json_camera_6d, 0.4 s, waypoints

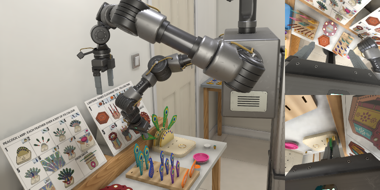R 16 220 1685, 37 66 66, -81 -12 58, 4. L -148 -32 1246, 6 95 29, 27 -30 92, 110. Base. Camera 1571, -6 -95 -29
{"right": {"position": [0.016, 0.220, 1.685], "rotation": [-0.459, 0.744, -0.485, -0.809, -0.123, 0.575], "gripper": 0.004}, "left": {"position": [-0.148, -0.032, 1.246], "rotation": [-0.962, -0.020, 0.274, 0.267, -0.300, 0.916], "gripper": 0.110}, "base": [0.000, 0.000, 0.000]}

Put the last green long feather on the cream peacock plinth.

{"right": {"position": [0.023, 0.224, 1.697], "rotation": [-0.458, 0.746, -0.484, -0.808, -0.123, 0.576], "gripper": 0.020}, "left": {"position": [-0.148, -0.032, 1.247], "rotation": [-0.962, -0.020, 0.274, 0.267, -0.300, 0.916], "gripper": 0.110}, "base": [0.001, 0.000, -0.001]}
